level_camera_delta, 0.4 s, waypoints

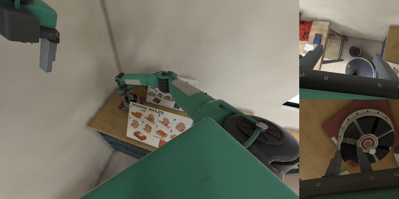R -208 666 603, 1 100 0, 65 0 76, 33. L -247 95 151, -56 81 -21, 25 40 88, 110. Base. Head -30 49. Camera 794, 0 75 66, 100 0 0

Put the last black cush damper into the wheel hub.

R503506501501500500494 L502500500500500500500 E501500
